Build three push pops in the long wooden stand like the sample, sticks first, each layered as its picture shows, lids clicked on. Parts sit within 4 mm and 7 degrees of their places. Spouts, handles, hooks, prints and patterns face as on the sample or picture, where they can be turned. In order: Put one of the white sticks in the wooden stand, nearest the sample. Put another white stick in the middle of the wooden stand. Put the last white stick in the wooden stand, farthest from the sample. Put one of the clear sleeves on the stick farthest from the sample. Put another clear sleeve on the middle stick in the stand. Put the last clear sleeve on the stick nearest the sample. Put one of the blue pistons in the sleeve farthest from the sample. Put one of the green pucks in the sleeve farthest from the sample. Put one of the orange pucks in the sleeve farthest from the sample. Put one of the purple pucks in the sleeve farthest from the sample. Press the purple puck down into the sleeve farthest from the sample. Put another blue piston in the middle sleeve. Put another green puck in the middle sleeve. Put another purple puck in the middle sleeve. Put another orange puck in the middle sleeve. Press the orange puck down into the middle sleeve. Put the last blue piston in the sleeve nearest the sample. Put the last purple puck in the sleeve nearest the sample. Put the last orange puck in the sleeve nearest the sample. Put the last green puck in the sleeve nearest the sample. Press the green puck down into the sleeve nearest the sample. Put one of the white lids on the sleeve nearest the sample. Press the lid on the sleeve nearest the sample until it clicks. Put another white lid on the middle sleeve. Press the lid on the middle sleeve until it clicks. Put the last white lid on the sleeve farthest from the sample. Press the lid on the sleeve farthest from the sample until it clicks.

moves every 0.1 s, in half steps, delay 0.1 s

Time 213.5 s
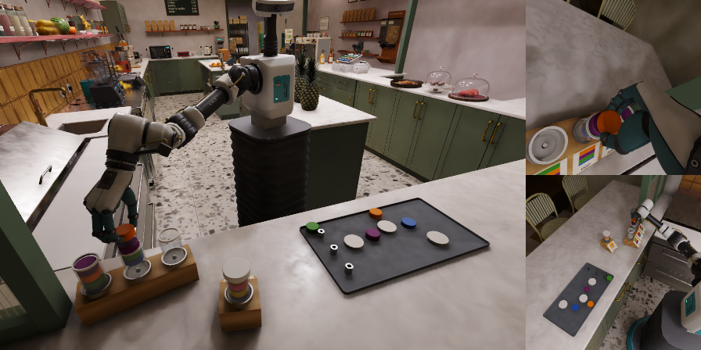C529 R422595364499600500470500405034t516521624i524570625m506570625r490543556l478542551e430572465

R503522503t504542483i497477493m499480492
R503522503
R501526504i498477492r500500499
R501520504
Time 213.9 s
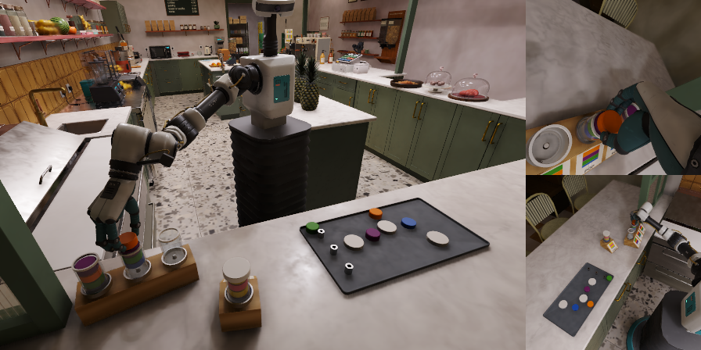C529 R422602364500600500470500405033t516522624i524570626m506570625r490543556l478542551e430574466

hold
hold
Rt503533489i497483495m500484494
Rt501512498i499494499m500494499
Rt500499500i500501500m500501500
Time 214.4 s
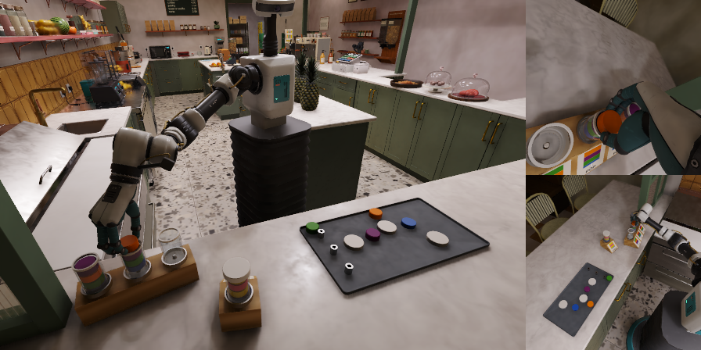C529 R422603364500600500470499405033t515521624i525569625m506570625r490543556l478542551e430575466

Rt500497500i500503500m499503500
Rt500496500i500505500m500505500
Rt500490499i499513499m500513500r500498504l501498503
Rt500493500i499510500m500515501r500499504l500499503
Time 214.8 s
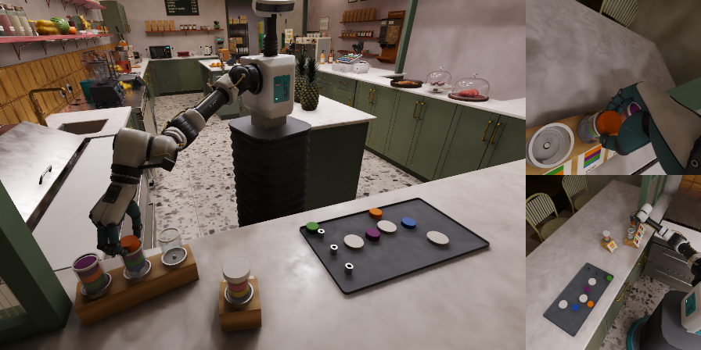C529 R422604364499600500470500405040t515517624i525572626m506572625r490543556l478542551e430575466

Rt500497500i499505500m500513500r500498507l500499504
R501496504l500500503
R501478504m500497500r500500503l501500503
R501462504t500501500m500494500r500500502
